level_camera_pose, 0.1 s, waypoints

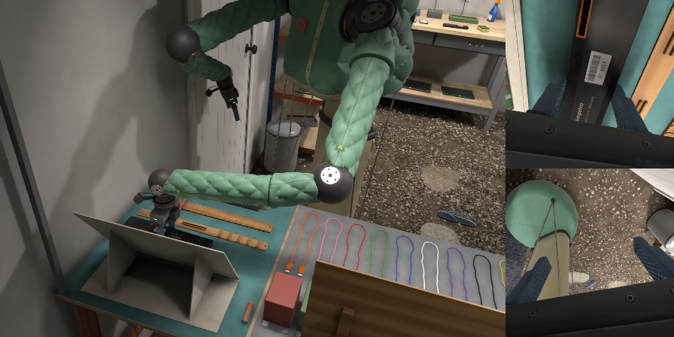R -42 918 1802, 24 96 15, -37 -6 93, 110. L -228 977 1022, 0 100 0, 34 0 94, 58. Base. Camera 1004, 3 57 82, 100 -6 0
R490729700524596515463494593110 L443744506500600500534500594058 B500500500

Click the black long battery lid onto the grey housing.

R490729701523596515463494593110 L446739511500600500534500594048
